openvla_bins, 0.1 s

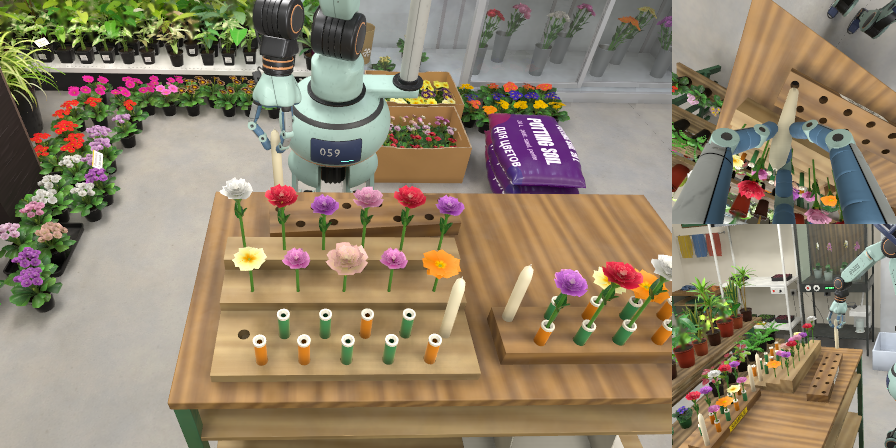R -125 -167 1046, -8 85 52, 100 4 9, 15, tips 0 -16 146, 13 8 145, -13 8 145. Base. Camera 820, 3 -73 -69

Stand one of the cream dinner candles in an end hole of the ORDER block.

128 130 130 128 128 128 1 128 128 128 128 128 128 128 128 128 128 128 128
